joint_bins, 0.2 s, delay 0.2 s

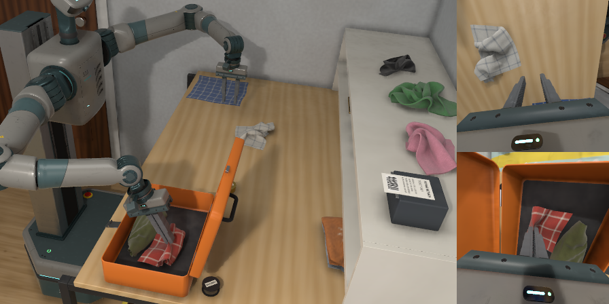R joints 108 82 -112 108 -101 62 -61, 593 -542 77, 43 1 -90, -90 0 -43, 3. L joints 103 47 -101 99 98 -88 -39, 619 293 118, 0 1 -100, -100 0 0, 40. Torso joints 591. Base. Camera 884 -1458 1068, -12 81 -57, 98 19 6

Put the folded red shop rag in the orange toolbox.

124 118 127 114 138 131 121 0 128 128 128 128 128 128 128 80 128 128 128 128
